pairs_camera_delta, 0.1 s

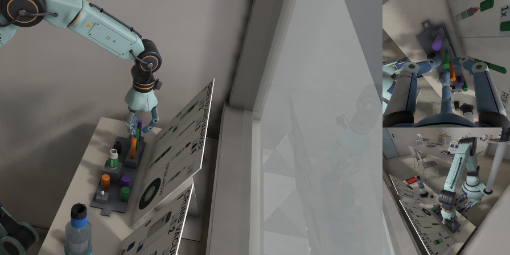R -164 1 1476, -16 78 60, 50 59 -63, 27, tips 0 -22 147, 19 11 147, -19 11 147. Camera 1036, 15 -78 -61

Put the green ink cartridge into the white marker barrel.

position x=-1 y=+4 z=+3 rotation rx=+0.0 ry=+0.1 rz=-0.1 grip=+1 thumb thumb_x=+0 thumb_y=+0 thumb_z=+0 index index_x=+0 index_y=+0 index_z=+0 middle middle_x=+0 middle_y=+0 middle_z=+0
